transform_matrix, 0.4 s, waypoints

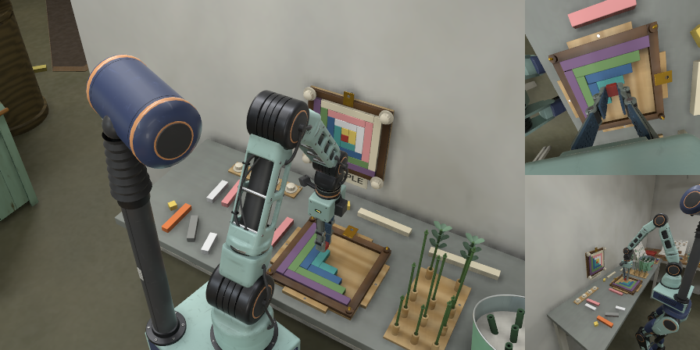R 410 75 90, -1 1 -100, 98 18 -1, 22. Base. Camera -426 -528 1205, 54 53 -65, 68 -73 -3
matrix: -0.177 0.984 -0.011 0.410 0.984 0.177 0.008 0.075 0.010 -0.010 -1.000 0.090; gripper: 0.022
base: 0.000 0.000 0.000

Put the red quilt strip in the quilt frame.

matrix: -0.185 0.983 0.002 0.431 0.983 0.185 -0.004 0.054 -0.004 0.001 -1.000 0.069; gripper: 0.014
